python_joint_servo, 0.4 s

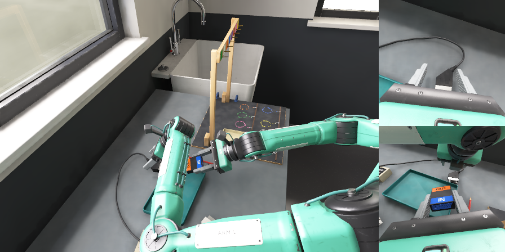R joints 64 -14 -82 77 -149 42 18, 525 402 872, 37 79 -48, 93 -27 25, 50. L joints 46 60 -45 97 31 -95 -97, 636 551 845, 30 56 -77, 87 -50 -2, 68. Torso joints 546. Camera -38 613 1549, 73 -25 -64, -35 -94 -4
right.servo_j([1.110, -0.246, -1.439, 1.352, -2.594, 0.735, 0.315])
right.gripper.move(0.050)
left.servo_j([0.809, 1.041, -0.790, 1.694, 0.534, -1.659, -1.689])
left.gripper.move(0.068)
torso.move(0.546)

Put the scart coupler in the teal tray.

right.servo_j([1.086, -0.358, -1.477, 1.125, -2.462, 0.608, 0.343])
right.gripper.move(0.040)
left.servo_j([0.756, 1.265, -0.732, 1.768, 0.674, -1.400, -1.910])
